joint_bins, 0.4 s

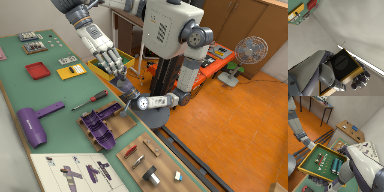R joints 104 5 -88 61 132 -76 -41, 527 120 1083, -16 1 -99, -16 99 3, 96, tips 15 -24 117, 21 115 119, 4 116 120, -12 117 116, -28 112 97. L joints 8 12 -9 103 147 -52 82, 505 118 1066, 10 -10 99, -33 93 13, 96, tips 14 10 123, 21 -109 122, 4 -105 126, -13 -103 122, -28 -101 104. Torso joints 630. Base. Camera 757 511 1399, -53 -43 -73, -73 66 14

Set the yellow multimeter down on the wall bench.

128 128 128 128 128 128 128 231 128 140 132 128 121 130 128 120 129 128 120 130 128 122 131 128 128 128 128 128 128 128 232 128 128 128 128 128 128 128 128 128 128 128 128 128 128 128 128 128 128 128
